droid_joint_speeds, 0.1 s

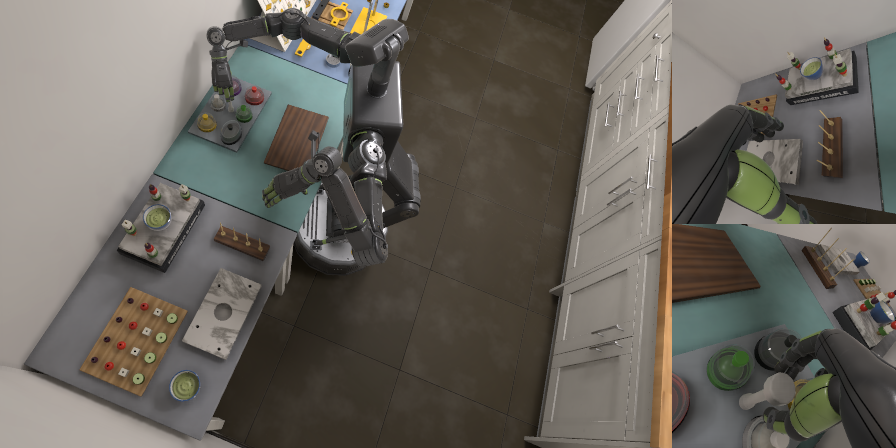R joints 82 34 -87 53 123 -83 -89, 555 -208 126, 0 0 -100, -24 97 0, 38, tips 15 20 125, 23 73 125, 7 73 125, -10 41 66, -22 39 59. L joints 110 93 -58 133 -83 105 -131, 293 368 386, 0 -1 -100, -98 -19 0, 96, tips 15 12 123, 21 -106 124, 4 -106 125, -13 -107 122, -28 -104 102. Torso joints 431. Base. Camera 278 1006 1593, -11 -41 -91, -99 -2 12

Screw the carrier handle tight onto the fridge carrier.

[-0.01, 0.04, 0.00, 0.08, 0.00, 0.06, 0.10, 0.71, 0.000, 0.000, 0.000, 0.000, 0.000, 0.000, 0.000, 0.000, 0.000, 0.000, 0.000, 0.000, 0.000, 0.000, 0.000, 0.00, 0.00, 0.00, 0.00, 0.00, 0.00, 0.00, 0.00, 0.000, 0.000, 0.000, 0.000, 0.000, 0.000, 0.000, 0.000, 0.000, 0.000, 0.000, 0.000, 0.000, 0.000, 0.000, 0.000, 0.000, 0.000, 0.00]
